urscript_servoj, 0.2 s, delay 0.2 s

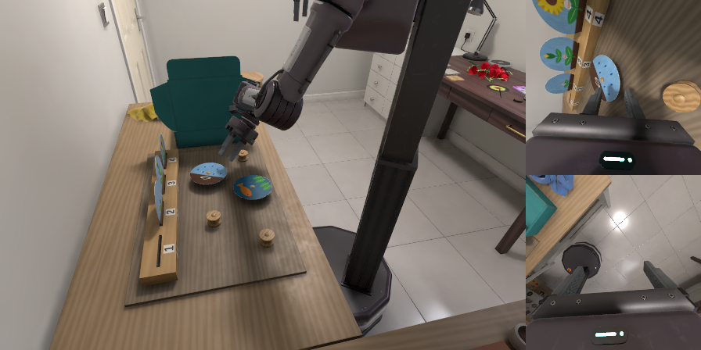R joints -5 118 -4 107 -73 24 110, 389 -476 399, 0 0 -100, 0 -100 0, 110. L joints 22 21 -61 81 -56 -103 -96, 412 184 75, 31 65 -70, -30 -63 -72, 40. Torso joints 909. Base. Camera -32 921 637, 31 -73 -60, -92 -39 0
servoj([-0.0816, 2.0622, -0.0719, 1.8590, -1.2667, 0.4222, 1.9273]) # right
rq_move(0) # right
servoj([0.3804, 0.3687, -1.0638, 1.4215, -0.9731, -1.7977, -1.6712]) # left
rq_move(161) # left
set_torso([0.909])
set_base([0.000, 0.000, 0.0000])

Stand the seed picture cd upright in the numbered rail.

servoj([-0.0798, 2.0615, -0.0734, 1.8592, -1.2670, 0.4220, 1.9266]) # right
servoj([0.4739, 0.4036, -1.1856, 1.3194, -0.9531, -1.6539, -1.6148]) # left
